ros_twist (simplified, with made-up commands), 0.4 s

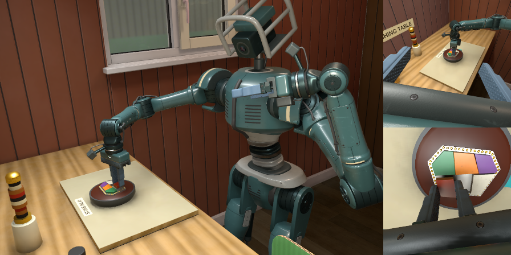R 514 -245 88, 0 0 -100, 23 -97 0, 25. L 345 243 454, 41 -89 -22, -90 -36 -24, 110. Base. Camera 962 839 649, -56 -77 -31, -79 61 -6

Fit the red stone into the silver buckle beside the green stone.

right_twist: {linear: {x: 0.001, y: 0.001, z: -0.023}, angular: {x: 0.00, y: 0.00, z: 0.01}}
right_gripper: {position: 0.021}
left_twist: {linear: {x: 0.000, y: 0.000, z: 0.000}, angular: {x: 0.00, y: 0.00, z: 0.00}}
left_gripper: {position: 0.110}
cmd_vel: {linear: {x: 0.000, y: 0.000}, angular: {z: 0.000}}
